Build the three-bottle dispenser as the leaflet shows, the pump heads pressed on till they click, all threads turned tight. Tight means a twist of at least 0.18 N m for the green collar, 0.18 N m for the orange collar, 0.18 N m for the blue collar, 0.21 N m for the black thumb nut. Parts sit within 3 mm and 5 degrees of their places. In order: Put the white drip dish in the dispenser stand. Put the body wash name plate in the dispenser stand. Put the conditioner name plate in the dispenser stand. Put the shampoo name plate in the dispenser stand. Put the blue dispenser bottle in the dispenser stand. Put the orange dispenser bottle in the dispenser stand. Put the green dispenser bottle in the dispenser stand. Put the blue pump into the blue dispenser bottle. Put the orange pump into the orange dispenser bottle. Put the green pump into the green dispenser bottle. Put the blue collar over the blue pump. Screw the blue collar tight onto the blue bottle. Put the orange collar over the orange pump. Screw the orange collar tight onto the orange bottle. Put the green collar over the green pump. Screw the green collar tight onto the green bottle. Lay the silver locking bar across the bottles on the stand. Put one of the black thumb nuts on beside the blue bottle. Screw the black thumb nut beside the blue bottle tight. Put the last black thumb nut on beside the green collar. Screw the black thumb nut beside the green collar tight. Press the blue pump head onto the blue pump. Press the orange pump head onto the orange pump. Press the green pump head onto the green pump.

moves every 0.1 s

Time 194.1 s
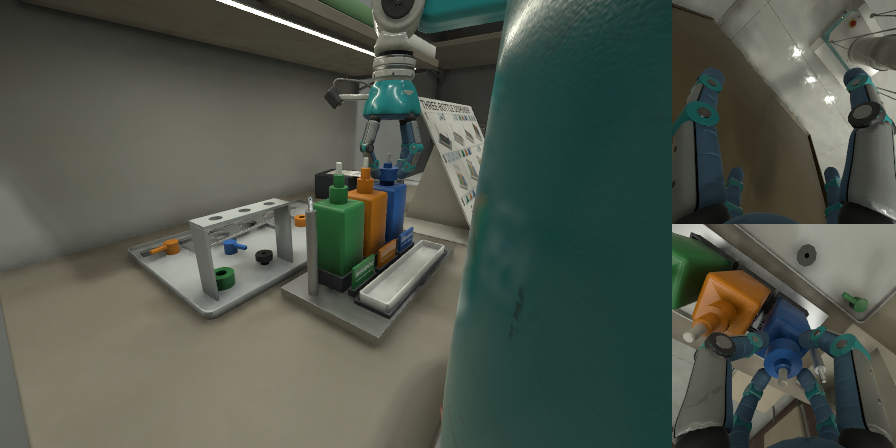C522 R520518361500600499566501575042t500472623i528500624m500528623r472500623e591458344 L392486174500600500549500587126t500573623i573500623m500427623r427500623e422452111 E440520

R501499500500445500500
R500499500500446500500
R500499500500445501500e500502500
R500499500500445501500
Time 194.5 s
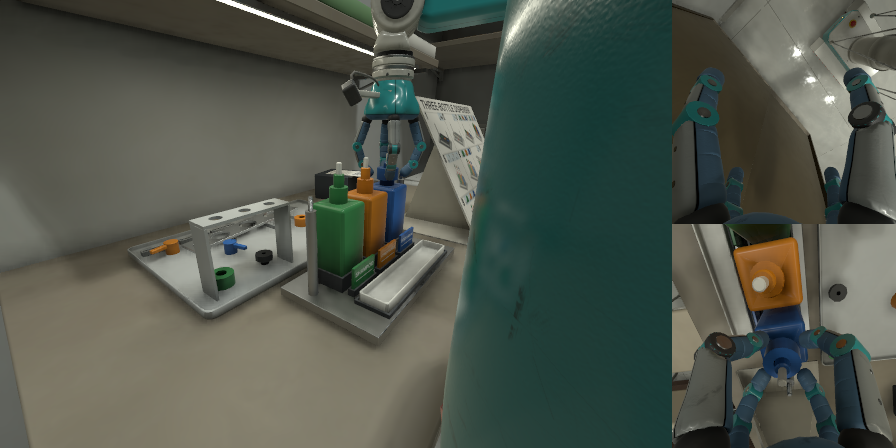C522 R520518361500600499489501599042t500472623i528500624m500528623r472500623e591458344 L392486174500600500549500587126t500573623i573500623m500427623r427500623e422452111 E440520

R501499500500445501500
R500499499500445500500
R500498499500445500500e500503501
R500499500500448501500
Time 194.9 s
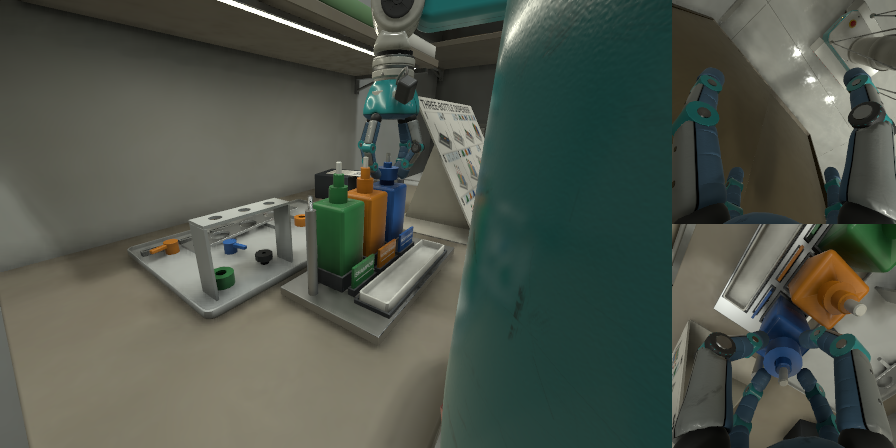C522 R520518361500600499420501560042t500472623i528500624m500528623r472500623e591458344 L392486174500600500549500587126t500573623i573500623m500427623r427500623e422452111 E440520

R500499500500467501500
hold
hold
hold
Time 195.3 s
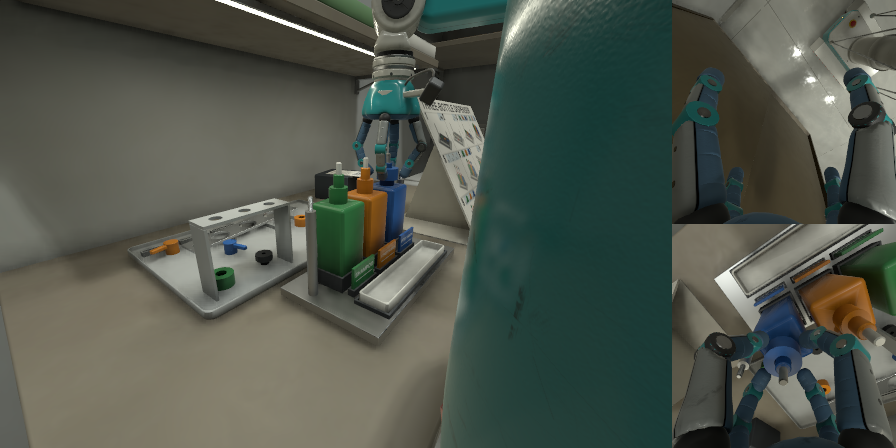C522 R520518361500600499406500535042t500472623i528500624m500528623r472500623e591459344 L392486174500600500549500587126t500573623i573500623m500427623r427500623e422452111 E440520

R501499500500501500500t500505500i495500500m500496500r504500500
R501499500500502500500t500506500i494500500m500495500r505500500
R501499500500504500500t500506500i494500500m500495500r505500500
R500499500500509500500t500506500i494500500m500495500r505500500
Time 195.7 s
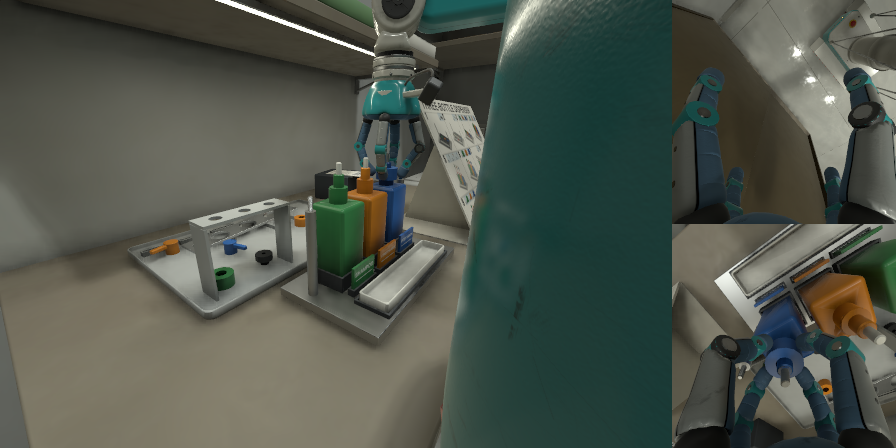C522 R520518361500600499407500538033t500478624i523500624m500524623r476500623e591459344 L392486174500600500549500587126t500573623i573500623m500427623r427500623e422452111 E440520

R500499500500526500500t500506499i493500499m500495500r505500500
R501499500500544499500t500501499i499500499m500499500r505500500
R501499500500554499500t500505498i493500497m500494498r505500498e501501500
R501499500500556500500t500509495i486500493m500487494r512500494
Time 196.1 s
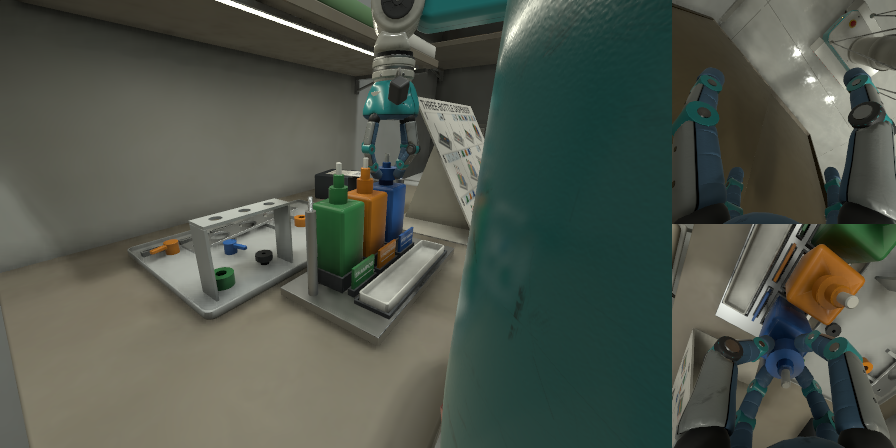C522 R520518361500600499442501582030t500479624i522500624m500523624r478500624e591458344 L392486174500600500549500587126t500573623i573500623m500427623r427500623e422452111 E440520

R501499500500555500500t500513494i481500491m500483492r516500492
R500499499500556499500t500510496i485500494m500486494r512500494
R500499499500556499500e499501501
R500499499500555500500
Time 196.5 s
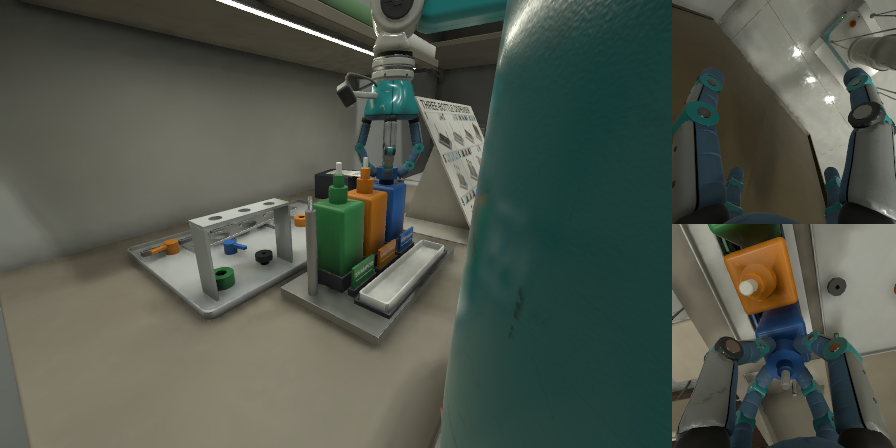C522 R520519361501600499521501598028t500480623i521500623m500522623r479500623e590458344 L392486174500600500549500587126t500573623i573500623m500427623r427500623e422452111 E440520

R501499500500555500500r512500495
R501499499500556499500
R500499499500556499500e501500500
R500499500500556499500
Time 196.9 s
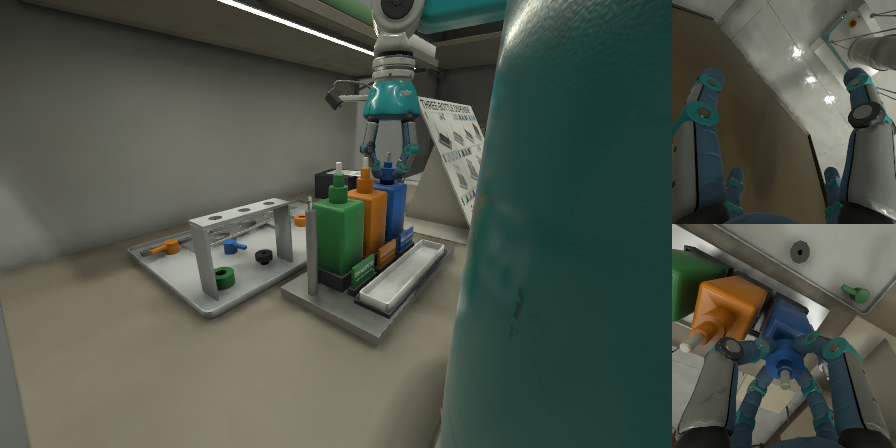C522 R520519360500600499586500551028t500480623i521500623m500522623r479500623e590458344 L392486174500600500549500587126t500573623i573500623m500427623r427500623e422452111 E440520

R501499500501555499500
R501499499501555499500
R500498499500555500500e501502500
R500498500500556500500
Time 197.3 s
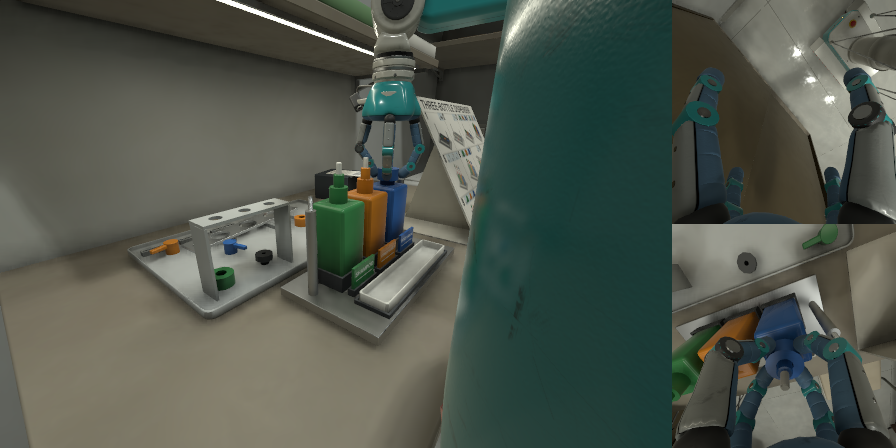C522 R520519360500600499596499472028t500480623i521500623m500522623r479500623e590458344 L392486174500600500549500587126t500573623i573500623m500427623r427500623e422452111 E440520

R500499500500556500500
R500500499500556499500
R500499499500555499500e501502500
R500499500500555500500
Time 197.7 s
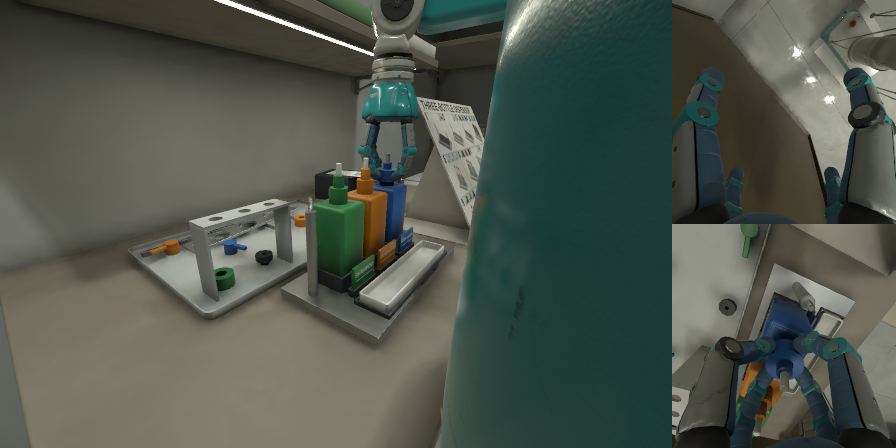C522 R520519360500600499544499410028t500480623i521500623m500522623r479500623e590457344 L392486174500600500549500587126t500573623i573500623m500427623r427500623e422452111 E440520

R500498500500556500500
R500498500500556499500
R500499500500555499500
R500499500500556500500e501502500
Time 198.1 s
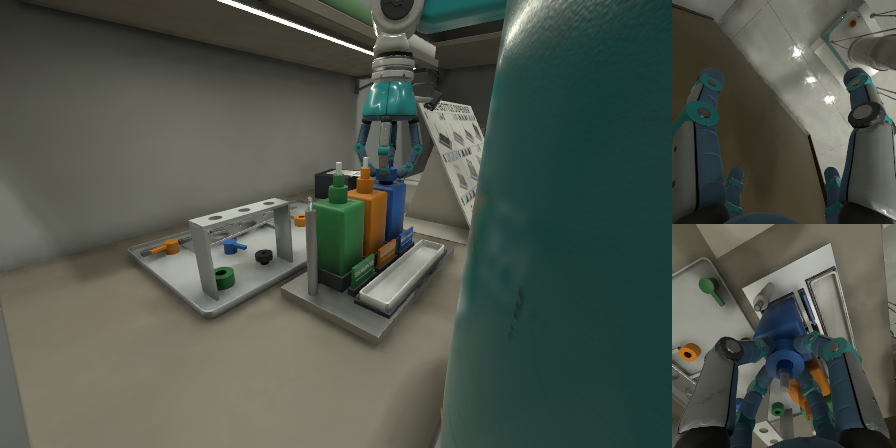C522 R520519361500600499463499407028t500480623i521500623m500522623r479500623e590456344 L392486174500600500549500587126t500573623i573500623m500427623r427500623e422452111 E440520

R501499500500556500500
R501499500500556499500
R501499500500555499500
R500499500500552500500e500502500
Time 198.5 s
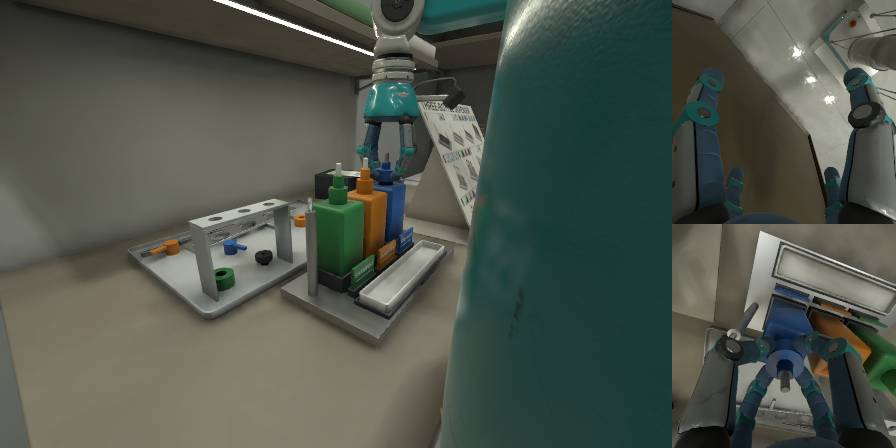C522 R520519361500600499407500464028t500480623i521500623m500522623r479500623e590457344 L392486174500600500549500587126t500573623i573500623m500427623r427500623e422452111 E440520

R500499500500533500500
hold
R500498500500502500500
hold
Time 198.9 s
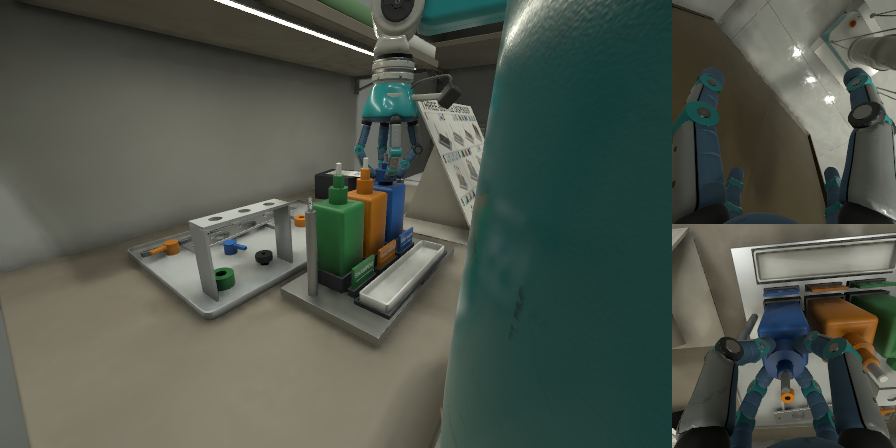C522 R520519361500600499400500493028t500480623i521500623m500522623r479500623e590457344 L392486174500600500549500587126t500573623i573500623m500427623r427500623e422452111 E440520

R501499500
hold
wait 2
R500498499500499500500t500505498i493500497m500493497r506500497
R500498499500497500500t500500501i499500500m500499500r501500500
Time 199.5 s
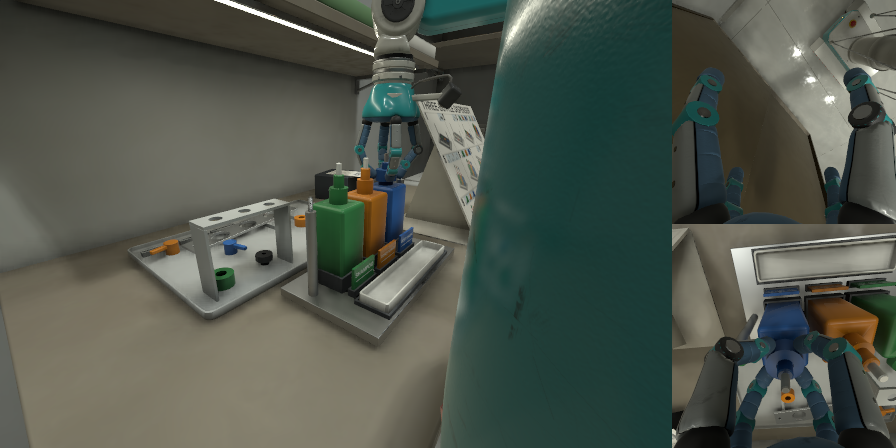C522 R520519361500600499400500492029t500480623i521500623m500522623r479500623e590457344 L392486174500600500549500587126t500573623i573500623m500427623r427500623e422452111 E440520

R500499500501494500500t500498500i501500500m500501500r499500500
R500499500501488500500t500497500i503500500m500503500r497500500
R501498500500471500500t500496499i504500499m500504499r496500499
R501499499500455500500t500494500i506500500m500505500r494500500
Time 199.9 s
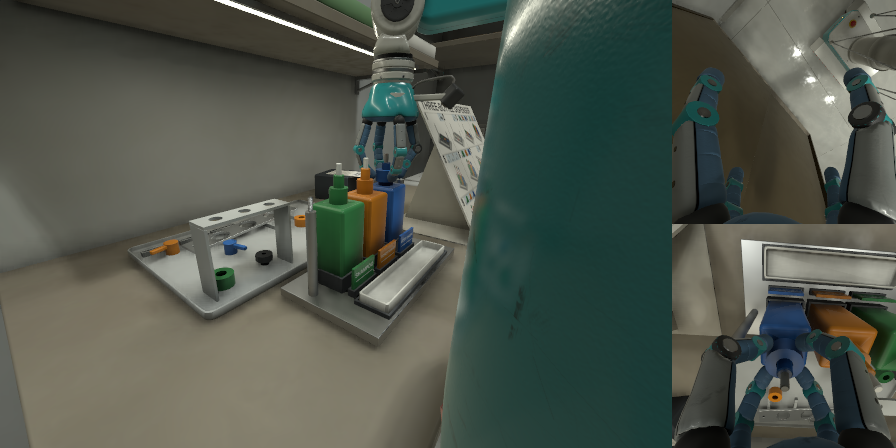C522 R520519361500600499405500469035t500477624i524500623m500525623r476500623e590457344 L392486174500600500549500587126t500573623i573500623m500427623r427500623e422452111 E440520

R501499499500447501500i504500500m500503500r496500500e501501499
R500499499500446501500t500497500
R500498500500446500500
R501499500500445500500e500503501
